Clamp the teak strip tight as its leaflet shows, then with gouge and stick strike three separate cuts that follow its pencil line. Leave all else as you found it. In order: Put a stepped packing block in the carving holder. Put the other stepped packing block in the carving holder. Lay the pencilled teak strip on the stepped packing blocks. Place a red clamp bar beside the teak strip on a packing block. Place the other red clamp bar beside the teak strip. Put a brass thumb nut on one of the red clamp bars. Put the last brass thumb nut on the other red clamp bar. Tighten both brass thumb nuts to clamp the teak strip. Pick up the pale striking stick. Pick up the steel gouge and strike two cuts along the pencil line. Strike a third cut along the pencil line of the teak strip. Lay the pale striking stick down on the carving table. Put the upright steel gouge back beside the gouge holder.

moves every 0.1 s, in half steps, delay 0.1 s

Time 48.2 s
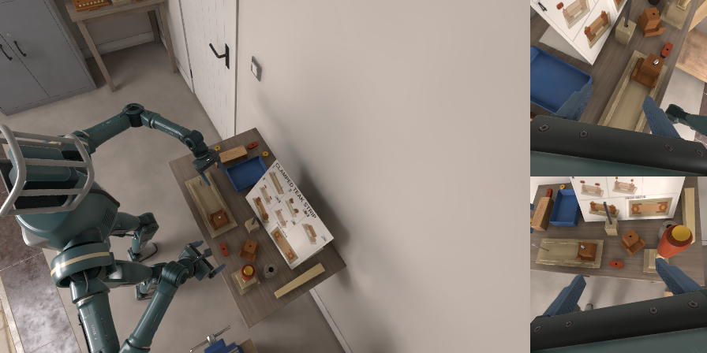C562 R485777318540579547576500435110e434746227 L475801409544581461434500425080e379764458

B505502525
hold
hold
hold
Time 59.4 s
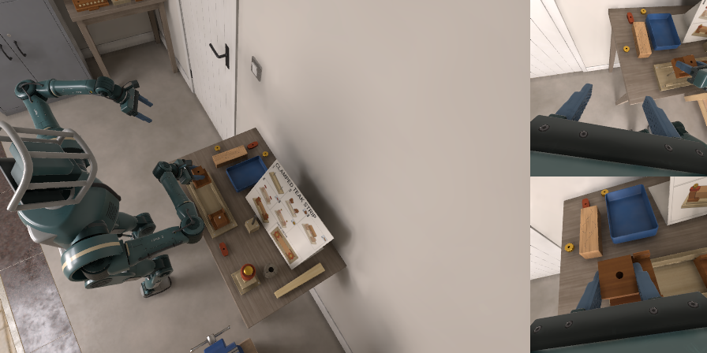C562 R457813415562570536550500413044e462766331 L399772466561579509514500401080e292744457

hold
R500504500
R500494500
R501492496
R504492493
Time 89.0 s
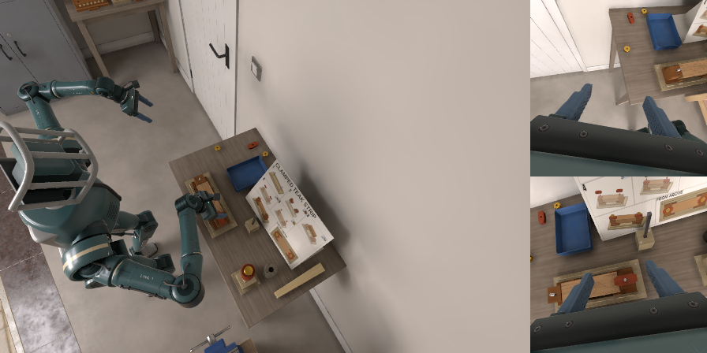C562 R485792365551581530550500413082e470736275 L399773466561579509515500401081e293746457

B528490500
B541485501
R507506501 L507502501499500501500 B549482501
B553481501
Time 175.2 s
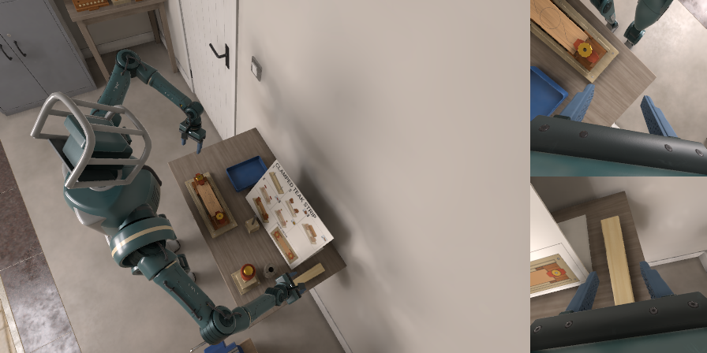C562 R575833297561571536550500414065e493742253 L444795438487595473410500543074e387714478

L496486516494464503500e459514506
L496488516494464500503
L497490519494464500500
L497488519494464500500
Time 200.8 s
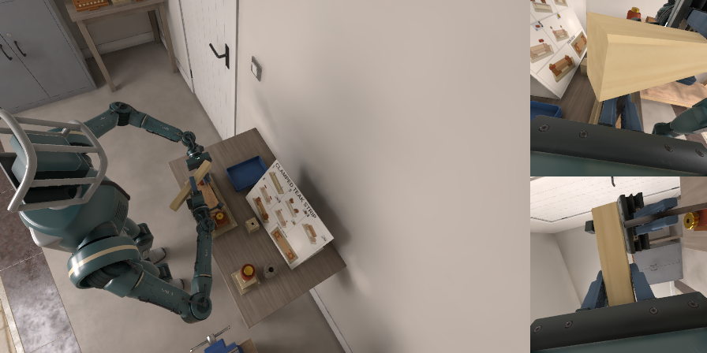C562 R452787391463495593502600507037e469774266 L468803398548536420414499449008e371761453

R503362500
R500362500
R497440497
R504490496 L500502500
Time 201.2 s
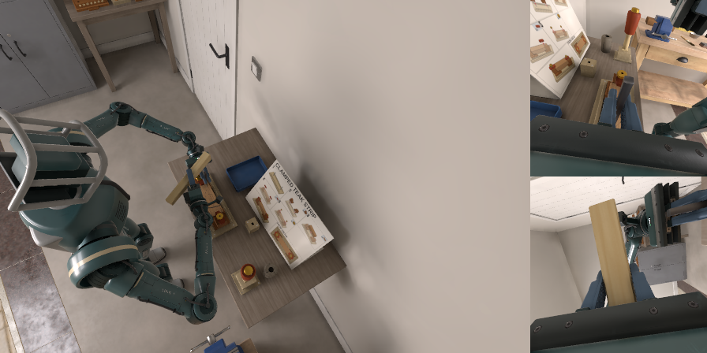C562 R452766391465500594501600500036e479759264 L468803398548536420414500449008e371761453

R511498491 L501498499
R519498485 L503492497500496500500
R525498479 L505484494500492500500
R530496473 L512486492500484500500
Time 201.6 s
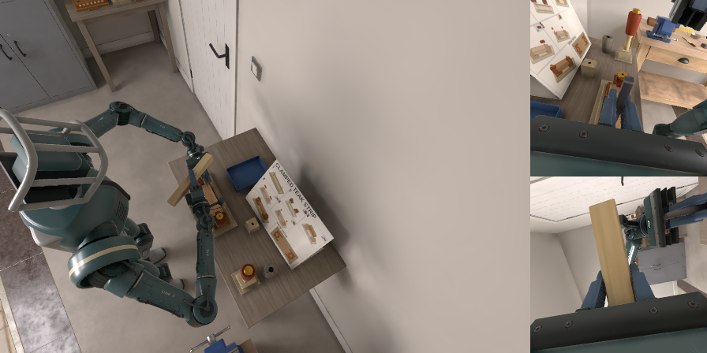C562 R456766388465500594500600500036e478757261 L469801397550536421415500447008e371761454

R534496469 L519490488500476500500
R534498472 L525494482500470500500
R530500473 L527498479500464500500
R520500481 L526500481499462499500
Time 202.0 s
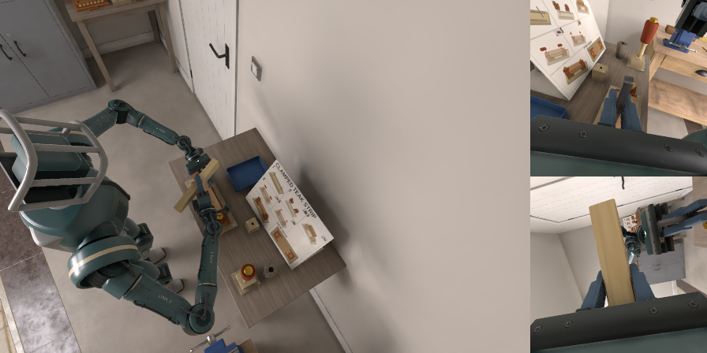C562 R463766381465500594500600500036e477754255 L474800394566536434429499429008e371759455

R514498488 L525502482500466497500
R507498495 L521504486501472499500
L515506492500480500500
L507506498500488500500
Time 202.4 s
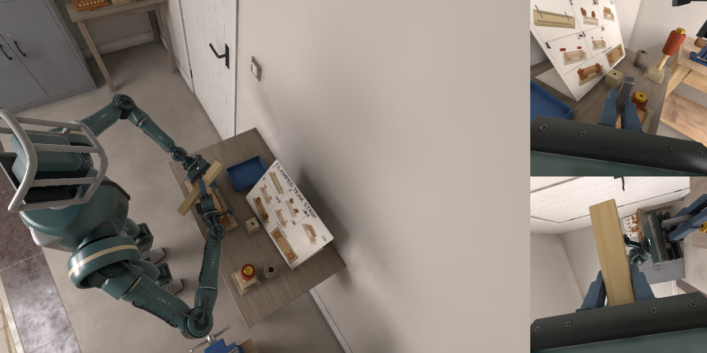C562 R465766380465500594500600500036e476754254 L478801391578536449446500416008e378750456

L501506499
L500504500500498500500
hold
L500500500
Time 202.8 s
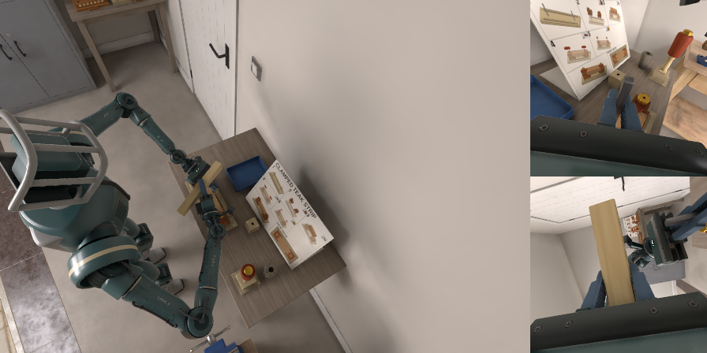C562 R465766380465500594500600500036e476754254 L479802391580536451448500415008e379750456

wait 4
L499502499
L499506499
L499508499
L500506500
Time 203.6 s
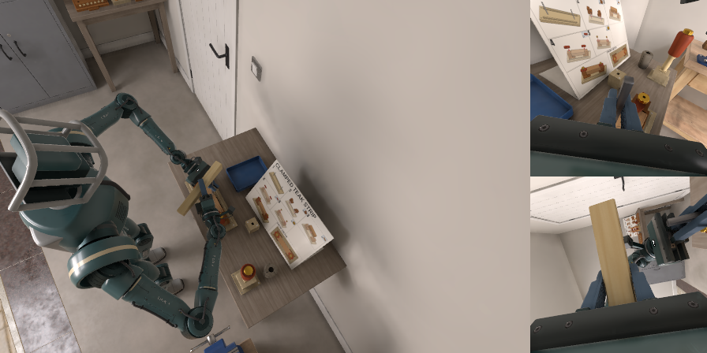C562 R465766380465500594500600500036e476754254 L478803391580536451448500415008e379751456

hold
hold
R493502496499496501500 L500504500
R487504491497490503500
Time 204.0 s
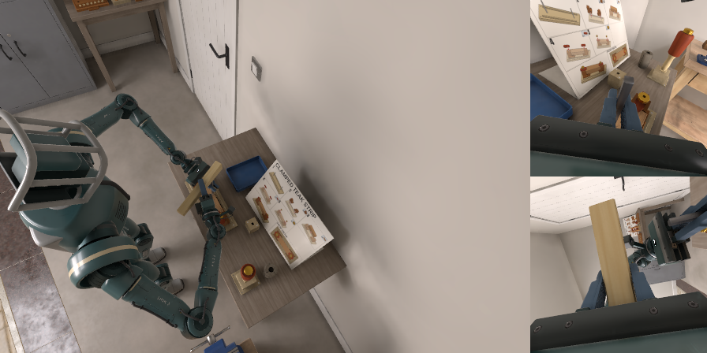C562 R465766379464500593500600500036e477754254 L479803391580536451448499415008e379751456

R484504488497486503500
R484524491496486502500
R491616498
R500692500
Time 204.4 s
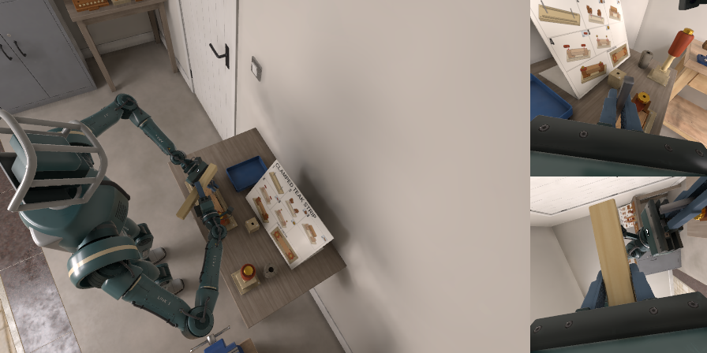C562 R462777378456502590499600497036e476757256 L478803391580535451448500415008e379751455

R499560499501500501500
R501380499
R500348500e537402474
R491434498e517450488
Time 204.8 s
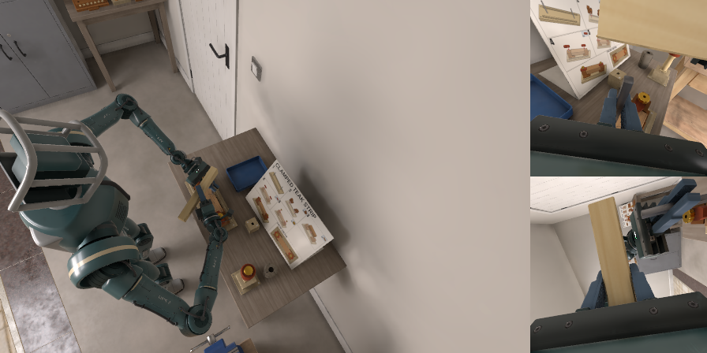C562 R461768377456501590499600499036e477754255 L479803391580535451448500415008e379751455

R497578500
R503692503
R500596500
R500398500
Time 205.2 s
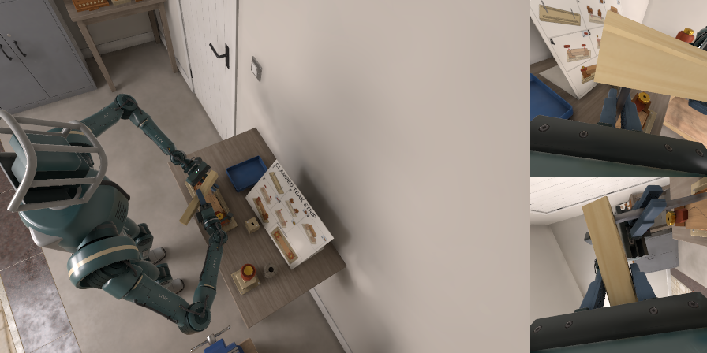C562 R460788377455499589499600501039e473765258 L479803391580536451448499415008e379751455

R500342500
R491408498
R496550499
R503678503e470586529
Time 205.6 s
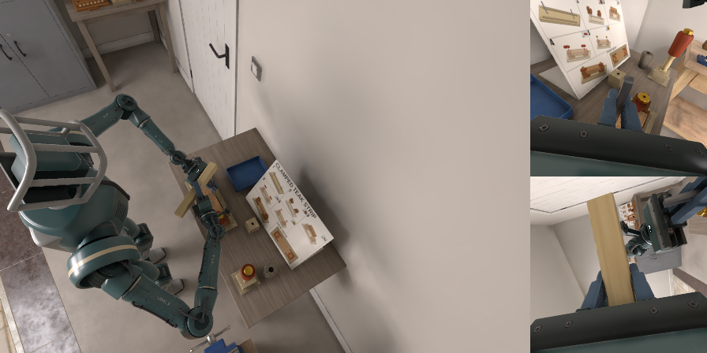C562 R460773377456502590499600497035e476756255 L479803391580535451448500415008e379752455

R500630500e480560522
R496432499
R500342497
R494390497
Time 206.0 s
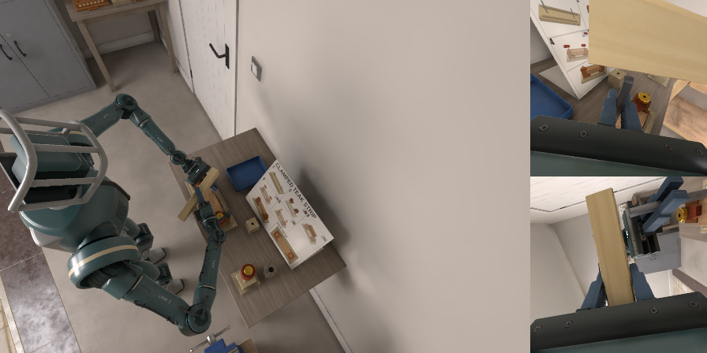C562 R460771377456500590499600499035e476755255 L479803391580535451448500415008e379751455

R496516499
R501648501
R501666501
R497488500
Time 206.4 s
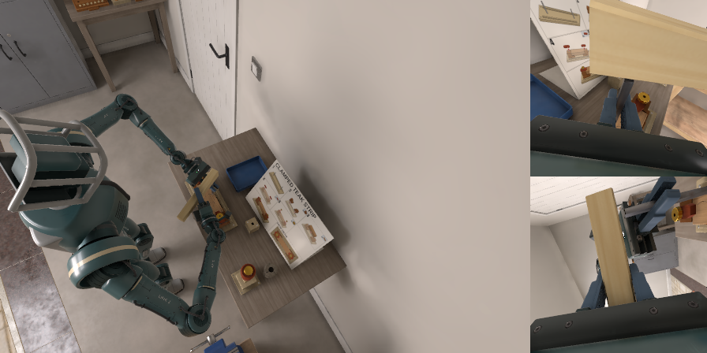C562 R459787377454497589500600504037e472766258 L479803391580536451448499414008e379751455

R500358500e539402473
R497362500
R491472498
R499612499
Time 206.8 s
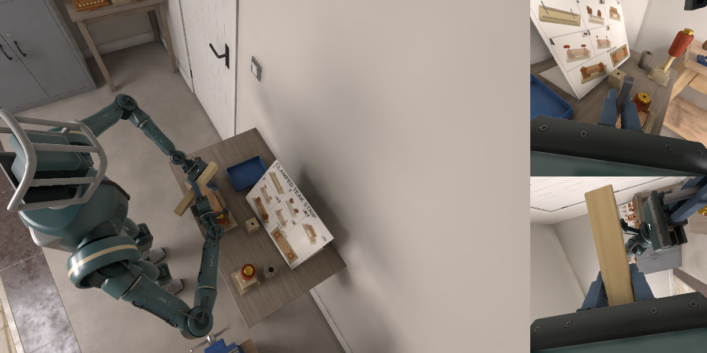C562 R458769377456502590499600498035e476754254 L479803391580535451448500415008e379752455

R503688503
R500556500
R501372499
R499346499 L497502500
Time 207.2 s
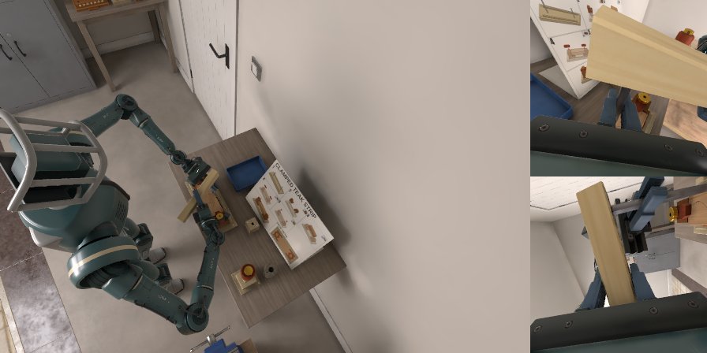C562 R459776377456500590499600500034e474759255 L479803391580535451448500415008e379751455

R491432498
R497574500e492528509
R503686503
R500612500
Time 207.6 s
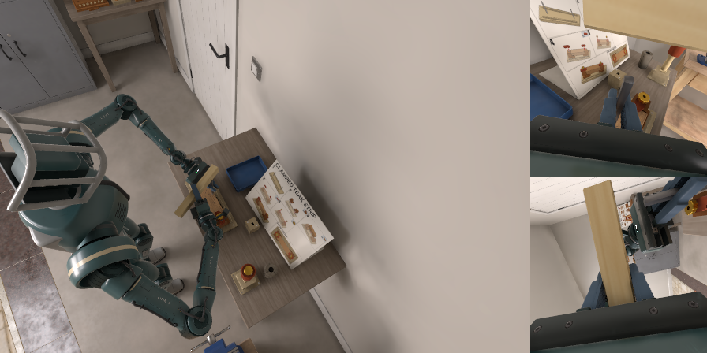C562 R457786377455501589499600499036e473763257 L479803391580535451448500415008e379751455

R500416500
R503336500
R497392497
R498472496
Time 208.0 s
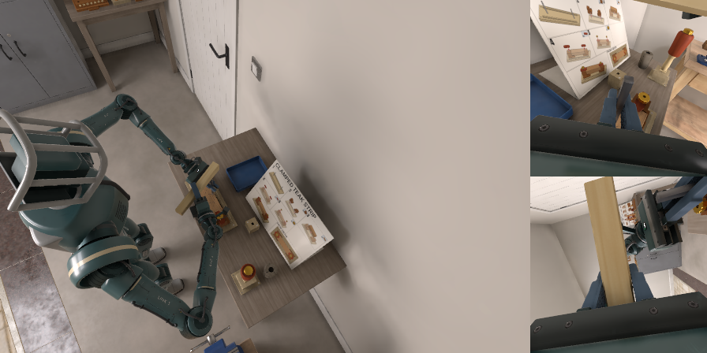C562 R457767377456502590499600498034e476753254 L478803391580535451448500415008e379752455

R503496497 L500498500
R504496498 L500494500501502501500
R504498498 L500488500500506500500
R505498494 L501484496500510500500
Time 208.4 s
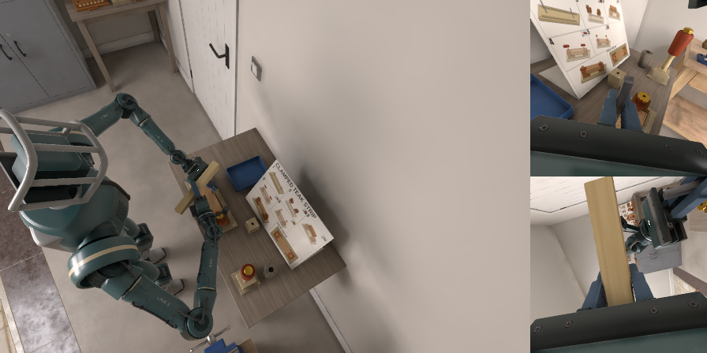C562 R458767377456502590498600497034e476753253 L478802391579536450446500416008e379751456

R507498493 L500486492500516500500
R508498491 L500490489500524500500
R510498493 L500496489500530500500
R510498493 L500500489500534500500
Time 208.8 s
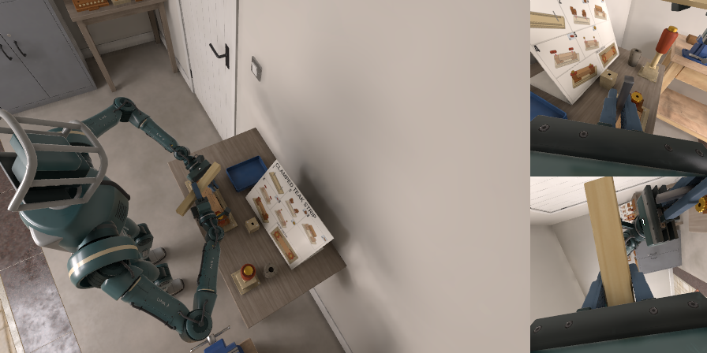C562 R460766375456502590498600497034e476752252 L478800389569536437433500426008e376758453

R508498491 L498500487500536500500
R508498491 L498500487500536500500
R508498491 L498500487500536500500
R510496493 L497502489500536500500
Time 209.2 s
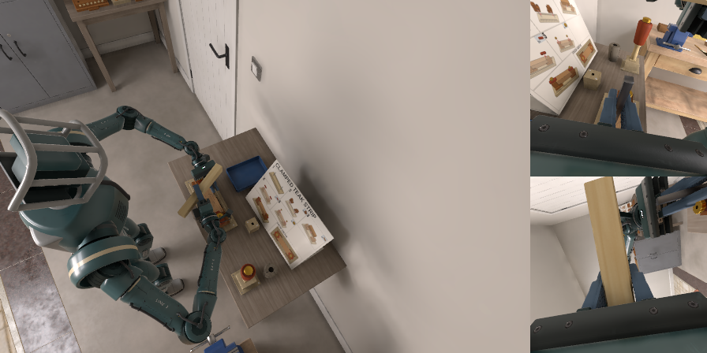C562 R462766373456502590498600497034e475751250 L478800386549536421415500447008e381764449

R510496493 L497500489500536500500
R507498493 L497500489501538501500
R507498493 L495500490501536501500
R505498494 L495502490501534501500
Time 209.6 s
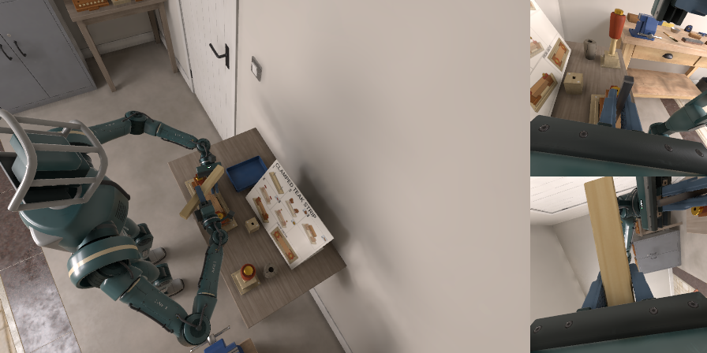C562 R464766371456502590498600497034e475750249 L477800384526536410404500472008e391763443

R503498497 L495504493500532500500
R501498499 L497504494500528500500
L498506496500520500500
L498506496501514501500
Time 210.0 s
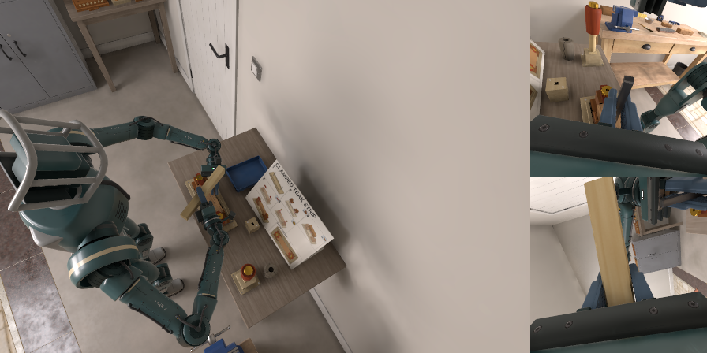C562 R464765371456502590498600497034e475750249 L477801382507535407400500492008e401762437

R500500500 L499506499
hold
L499502499
hold
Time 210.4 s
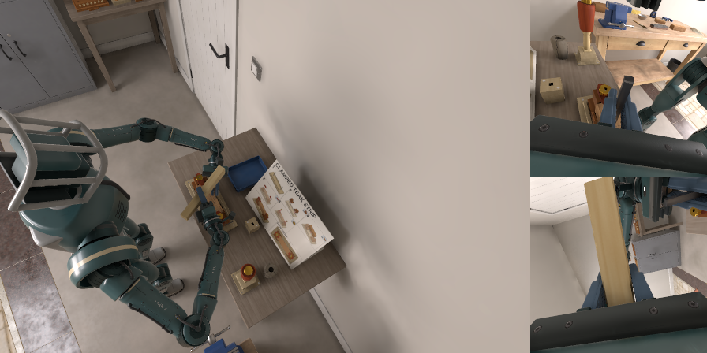C562 R464765371456502590498600497034e475750249 L477802382504536407400499495008e402762435

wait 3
L500502500
L499504499
L500504497
L500506497
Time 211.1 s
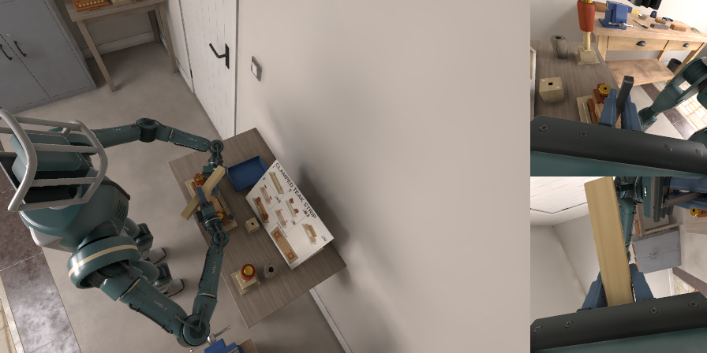C562 R464765371456502590498600497034e475750249 L476802382504536407400499495008e402762435

L499506499
hold
L499506501
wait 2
R493502493501496499500
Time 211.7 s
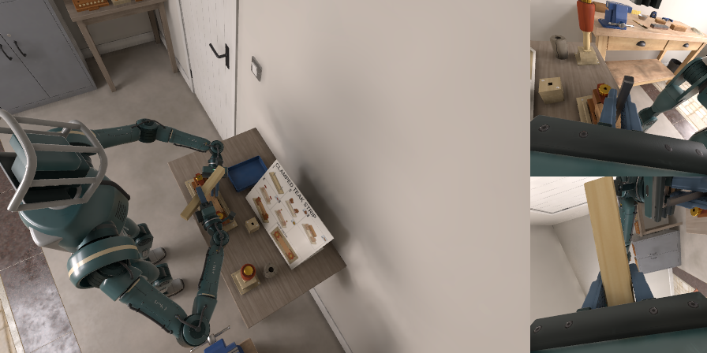C562 R464765371456502590498600497034e475750249 L476803381504535407400499495008e402763435

R487504488503492500500
R484504485504490498500
R485522486504490498500
R494616495e492546520
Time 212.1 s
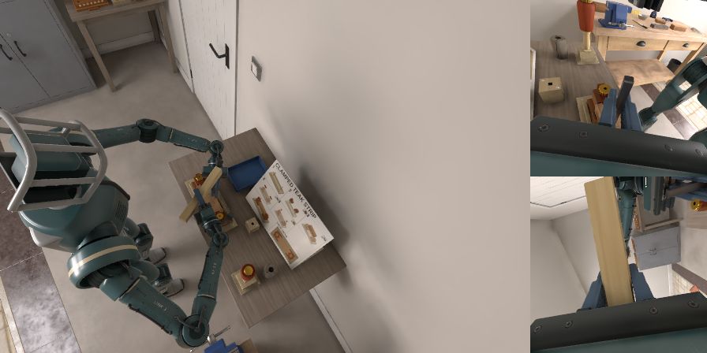C562 R461767368451500587499600500034e474751248 L476803381504536407400500495008e402763435

R500692500
R500558500 L500506500500502500500
R501370499
R497344497
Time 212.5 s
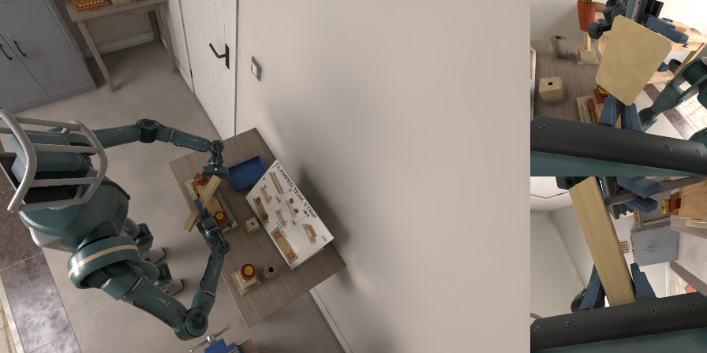C562 R461782368449498586500600503034e473755250 L477803382504535407400499496008e403762434

R491434495494500500500
R499578499
R504692501e483586539
R500596500e491542519
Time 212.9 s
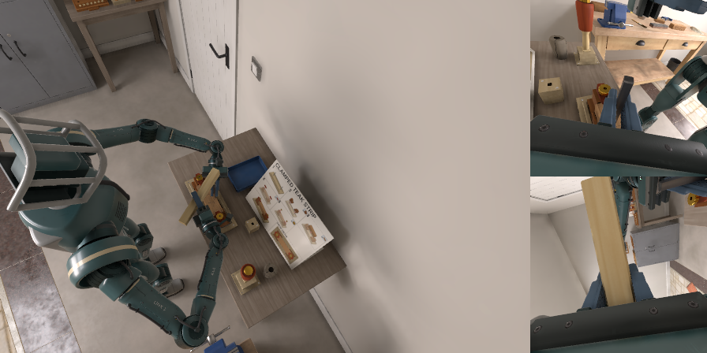C562 R460780367449500586500600499034e472760252 L476803382504536407400500496008e403762435

R499394499e512446475
R500336497
R491410495
R497550497
